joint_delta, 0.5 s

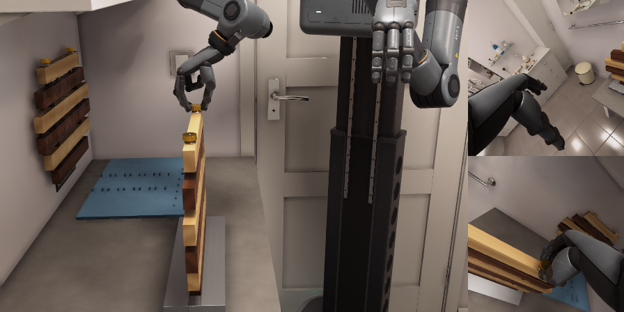R joints 67 63 -83 125 52 -103 142, 510 -203 352, 0 1 -100, 44 -90 -1, 17, tips 14 30 123, 25 63 125, 6 64 124, -13 40 61. L joints 20 8 -12 128 -11 -115 30, 509 216 464, 0 0 -100, -94 -33 0, 96, tips 17 13 122, 29 -106 123, 6 -107 125, -18 -107 121. Torso joints 897. Camera 1424 489 627, -79 -51 -33, -54 84 -2

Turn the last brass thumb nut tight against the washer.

R496469525466555448573485t508525490i499487495m500488494r500501496 L500500499501499499500500
